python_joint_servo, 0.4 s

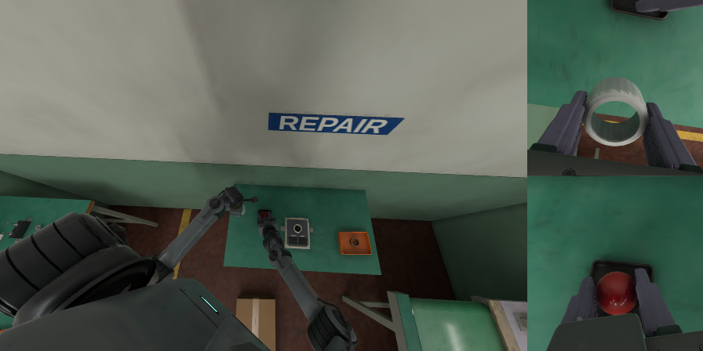R joints 20 1 -88 50 10 -15 39, 362 143 35, 46 55 -70, 77 -64 0, 42. L joints -20 2 5 99 -19 -79 138, 302 261 103, 0 0 -100, -84 -54 0, 58. Torso joints 694. Base. Camera 208 35 1004, 33 24 -91, 59 -80 0
right.servo_j([0.347, 0.018, -1.539, 0.871, 0.183, -0.253, 0.672])
right.gripper.move(0.042)
left.servo_j([-0.342, 0.033, 0.079, 1.728, -0.333, -1.379, 2.401])
left.gripper.move(0.058)
torso.move(0.694)
base.move(0.000, 0.000, 0.000)

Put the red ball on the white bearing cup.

right.servo_j([0.360, 0.163, -1.536, 1.132, 0.204, -0.395, 0.689])
right.gripper.move(0.033)
left.servo_j([-0.343, 0.032, 0.079, 1.731, -0.333, -1.380, 2.402])
left.gripper.move(0.049)
